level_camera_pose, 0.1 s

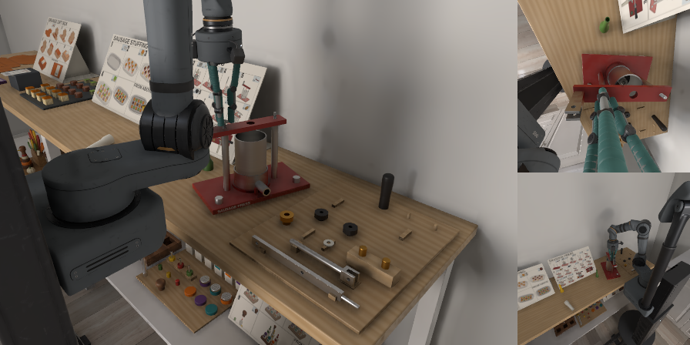R -85 333 898, 1 100 -1, 30 1 95, 20. Base. Camera 546, 0 47 88, 100 0 0
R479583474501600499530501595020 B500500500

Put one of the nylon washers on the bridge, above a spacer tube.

R479584474501600499530500595000
